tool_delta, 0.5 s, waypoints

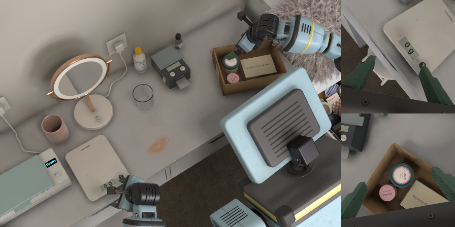R 205 1435 1035, -39 88 26, 55 0 83, 109. L -230 1519 488, -53 80 28, 31 -13 94, 75. Camera 1606, -3 89 46, 100 3 0

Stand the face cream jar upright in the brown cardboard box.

R501500476500500500501 L500500500
